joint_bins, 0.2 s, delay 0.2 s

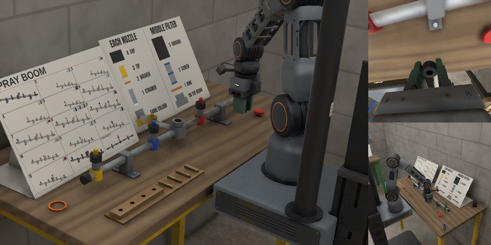R joints 33 4 134 0 42 -33, 319 -170 84, -1 0 -100, 0 -100 0, 29. Torso joints 465. Base. Camera -529 1365 798, 52 -75 -41, -81 -59 5

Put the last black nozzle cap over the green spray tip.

135 144 93 128 147 120 0 128 128 128 128
